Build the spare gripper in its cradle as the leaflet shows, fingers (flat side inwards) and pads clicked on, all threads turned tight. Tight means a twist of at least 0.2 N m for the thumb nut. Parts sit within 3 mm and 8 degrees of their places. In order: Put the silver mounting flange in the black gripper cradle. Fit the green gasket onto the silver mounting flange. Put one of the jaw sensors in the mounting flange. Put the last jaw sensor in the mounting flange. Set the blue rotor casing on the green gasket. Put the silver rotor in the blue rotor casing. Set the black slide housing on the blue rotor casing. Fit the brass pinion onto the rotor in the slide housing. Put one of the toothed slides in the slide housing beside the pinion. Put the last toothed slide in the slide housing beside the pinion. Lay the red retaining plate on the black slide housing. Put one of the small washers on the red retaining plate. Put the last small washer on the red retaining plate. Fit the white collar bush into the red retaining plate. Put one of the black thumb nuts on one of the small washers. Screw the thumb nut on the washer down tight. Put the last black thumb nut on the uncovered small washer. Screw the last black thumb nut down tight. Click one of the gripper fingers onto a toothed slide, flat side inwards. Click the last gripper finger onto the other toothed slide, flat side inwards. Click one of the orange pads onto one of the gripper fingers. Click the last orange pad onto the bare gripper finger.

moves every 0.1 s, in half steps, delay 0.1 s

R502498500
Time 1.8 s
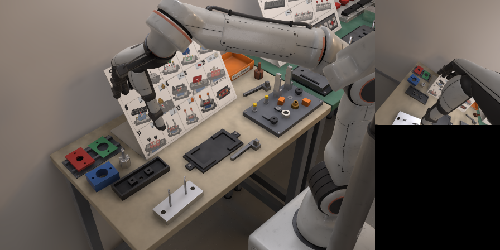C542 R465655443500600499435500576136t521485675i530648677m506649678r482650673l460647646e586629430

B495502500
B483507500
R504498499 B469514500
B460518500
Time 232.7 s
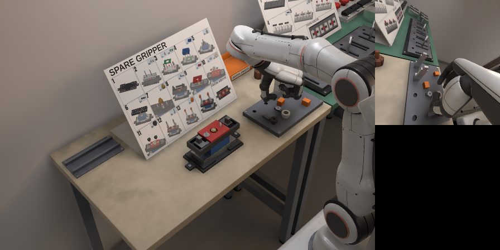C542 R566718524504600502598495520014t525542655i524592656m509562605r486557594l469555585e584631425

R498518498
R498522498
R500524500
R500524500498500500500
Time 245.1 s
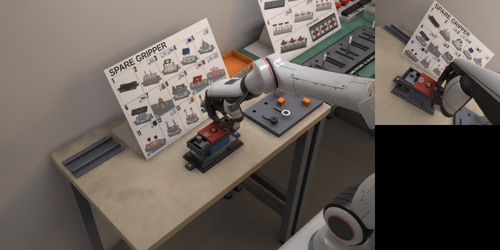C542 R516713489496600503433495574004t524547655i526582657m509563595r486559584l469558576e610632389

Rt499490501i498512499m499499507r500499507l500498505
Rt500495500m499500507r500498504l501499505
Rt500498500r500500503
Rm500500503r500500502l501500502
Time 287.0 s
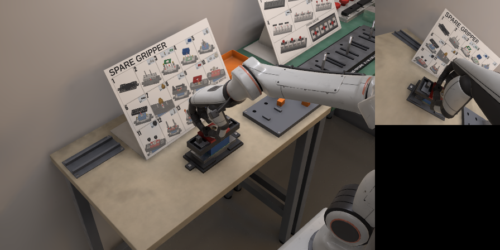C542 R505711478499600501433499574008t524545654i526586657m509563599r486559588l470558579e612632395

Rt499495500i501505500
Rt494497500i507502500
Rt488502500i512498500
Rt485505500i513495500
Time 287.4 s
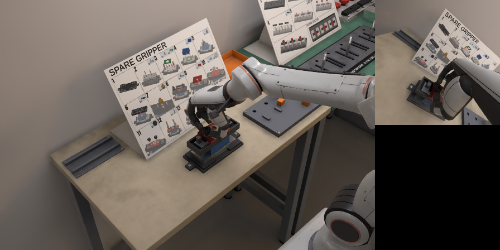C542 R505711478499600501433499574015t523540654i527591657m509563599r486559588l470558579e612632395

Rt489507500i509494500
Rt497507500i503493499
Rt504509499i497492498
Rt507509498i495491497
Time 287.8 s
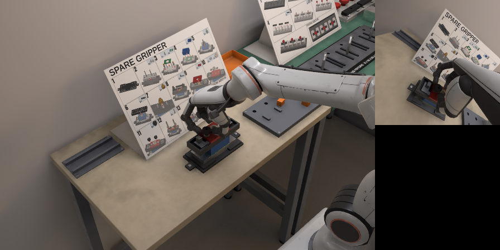C542 R505711478499600501433499574005t508547654i541584656m509563599r486559588l470558579e612632395

Rt506505499
Rt506504499i496496498
Rt506503499i495496498
Rt507503498i494497498
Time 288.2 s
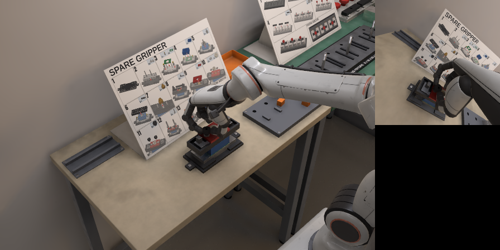C542 R505711478499600501433499574001t512550654i537581656m509563599r486559588l470558579e612632395

Rt509503497i494497497
Rt510504497i494496497
Rt510504497i495495497
Rt509505497i496495497
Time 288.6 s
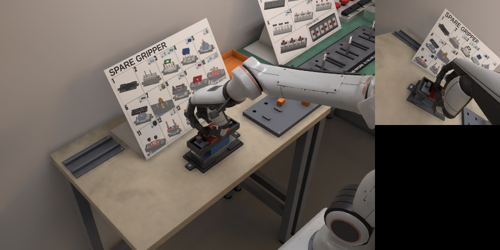C542 R505711478499600501433499574006t519546654i530585656m509563599r486559588l470558579e612632395

Ri497494497
Rt502498500i497502500
Rt501495500i499505500
Rt500495500i500505500
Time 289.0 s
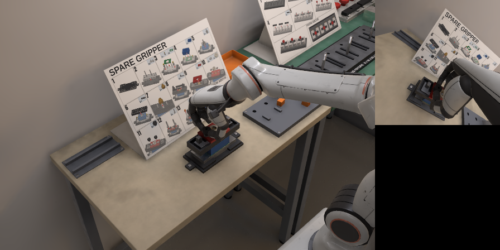C542 R505711478499600501433499574009t524544654i525587656m509563599r486559588l470558579e612632395

Rt496496500i504503500
Rt490500500i510499500
Rt486504500i514496500
Rt487506500i512494500
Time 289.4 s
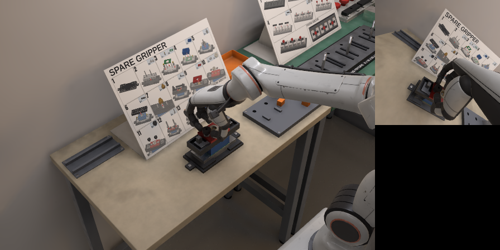C542 R505711478499600501433499574015t518540654i532590657m509563599r486559588l470558579e612632395

Rt494507500i505494499
Rt501508499i499492498
Rt506510499i495491498
Rt507507499i495493498
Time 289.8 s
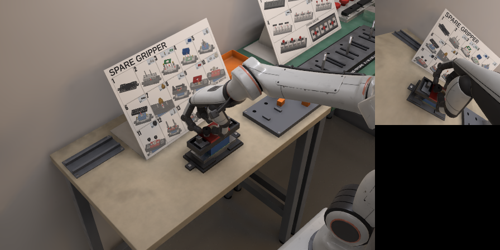C542 R505711478499600501433499574001t510549653i539581655m509563599r486559588l470558579e612632395

hold
Rt506503499i496496498
Rt507503498i495496497
Rt508503498i494497497
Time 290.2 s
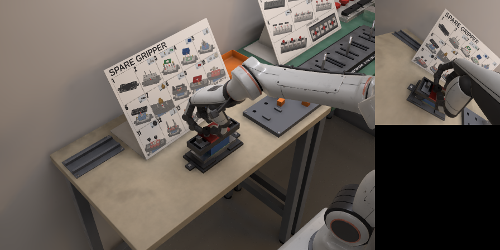C542 R505711478499600501433499574001t512549654i537581656m509563599r486559588l470558579e612632395

Rt509503497i494497497
Rt510504497i494496497
Rt510505497i495495497
Rt508506498i496494498
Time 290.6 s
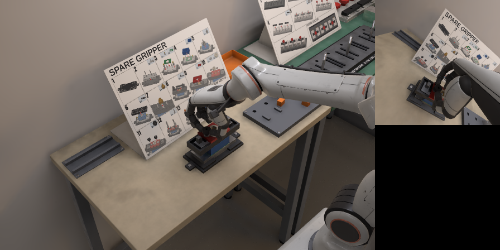C542 R505711478499600501433499574007t520546654i529585656m509563599r486559588l470558579e612632395

Rt504499500i497501500
Rt502496500i499503500
Rt501495500i500505500
Rt497496500i502504500
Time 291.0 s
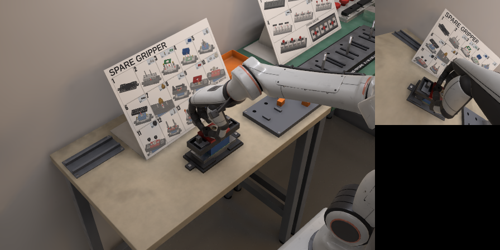C542 R505711478499600501433499574011t525543654i525588656m509563599r486559588l470558579e612632395

R500500500t492499500i507501500
Rt487503500i512497500
Rt486505500i513494500
Rt491506500i508494500
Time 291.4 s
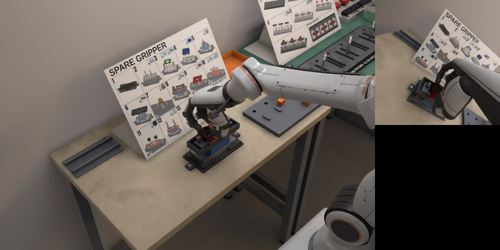C542 R505711478499600501433499574012t514542654i535589657m509563599r486559588l470558579e612632395

Rt498507500i501493499
Rt504509499i496492498
Rt506509498i495492497
Rt506506498
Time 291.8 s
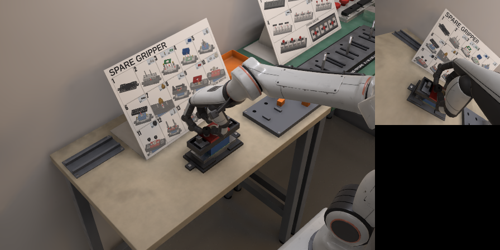C542 R505711478499600501433499574001t511549654i538581656m509563599r486559588l470558579e612632395

Rt506504498i496496498
Rt507503498
Rt508503498i495497498
R502500500t509504498i494497497
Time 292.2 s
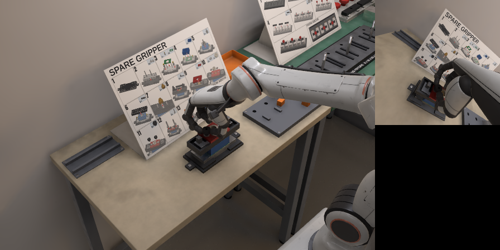C542 R505711478499600501433499574002t513548654i536582656m509563599r486559588l470558579e612632395

Rt510504497i494497497
Rt509505497i494496497
Rt508506497
Rt506506498i497494498
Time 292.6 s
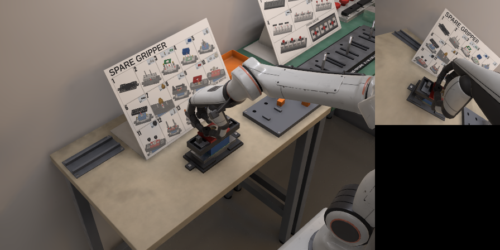C542 R505711478499600501433499574007t521545654i528585656m509563599r486559588l470558579e612632395

Rt503497500i498502500
Rt501495500i499505500
Rt500495500i501505500
Rt494497500i505503500
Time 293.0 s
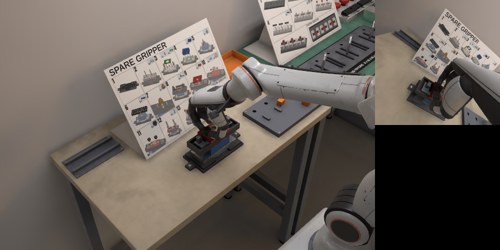C542 R505711478499600501433499574013t524542654i525589656m509563599r486559588l470558579e612632395

Rt489501500i511499500
Rt485505500i513495500
Rt489506500i511494500
Rt496507499i504493499
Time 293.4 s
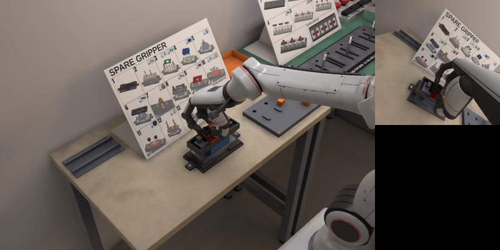C542 R505711478499600501433499574011t511543654i538587657m509563599r486559588l470558579e612632395

Rt503508499i498492498
Rt506509498i495491497
Rt506506499i495494498
Rt506504499
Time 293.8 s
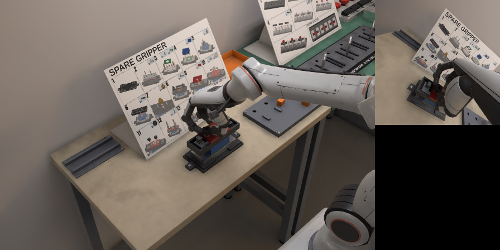C542 R505711478499600501433499574000t511550654i539580656m509563599r486559588l470558579e612632395

Rt506503499i495496498
Rt507503498i495496497
Rt508503498i494497497
Rt509504497i494497497
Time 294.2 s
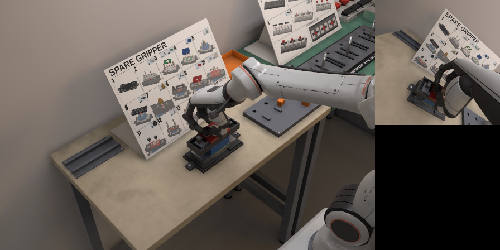C542 R505711478499600501433499574003t514548654i535582656m509563599r486559588l470558579e612632395

Rt509504497i494496497
Rt509505498i495495498
Rt508506498
Rt504498500i498501500
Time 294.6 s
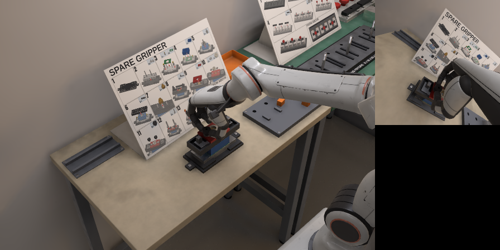C542 R505711478499600501433499574008t522545654i527585656m509563599r486559588l470558579e612632395

Rt502496500i499504500
Rt500495500i499505500
Rt497496500i503504500
Rt491499500i509501500
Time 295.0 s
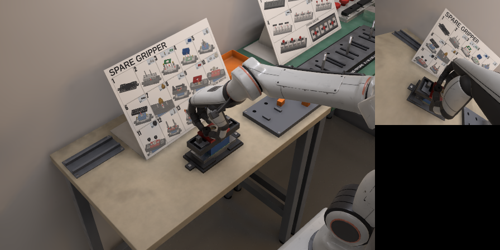C542 R505711478499600501433499574014t525541654i525590657m509563599r486559588l470558579e612632395

Rt486503500i513497500
Rt486506500i513494500
Rt493507500i507493500
Rt500508499i500492498
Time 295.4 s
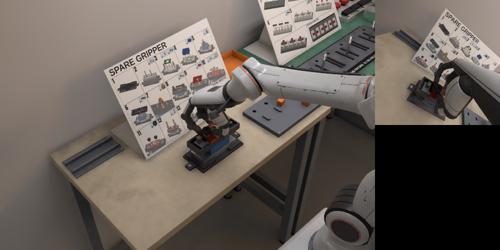C542 R505711478499600501433499574009t509544654i540586657m509563599r486559588l470558579e612632395

Rt505509498i495491497
Rt506509498i495492497
Rt506505499i496495498
Rt506504499i496496498
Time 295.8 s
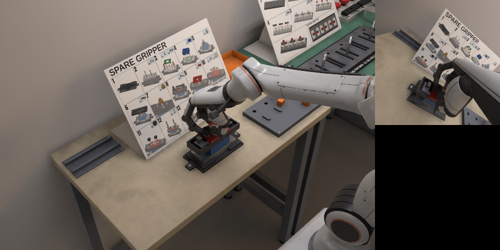C542 R505711478499600501433499575000t511550654i538580656m509563599r486559588l470558579e612632395

Rt507503498i495497497
Rt508503498i494497498
Rt509503497i494497497
Rt509504497i494496497
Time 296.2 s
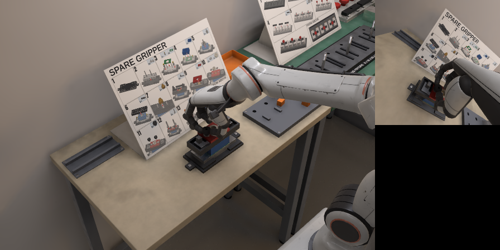C542 R505711478499600501433499574003t514548654i534583656m509563599r486559588l470558579e612632395

Rt509505497i495495497
Rt508506498i496495498
Rt507506498
Rt502497500i498503500
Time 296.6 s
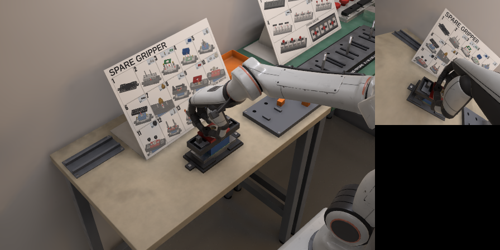C542 R505711478499600501433499574008t523545654i526585656m509563599r486559588l470558579e612632395

Rt501494500i499505500
Rt498495500i501505500
Rt493497500i506502500
Rt488502500i512498500
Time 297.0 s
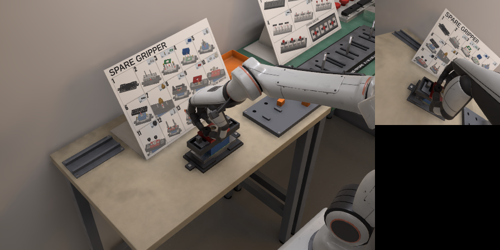C542 R505711478499600501433499574015t523540654i526590657m509563599r486559588l470558579e612632395

Rt486505500i514495500
Rt490507500i509494500
Rt497507499i502493499
Rt504509499i497492498
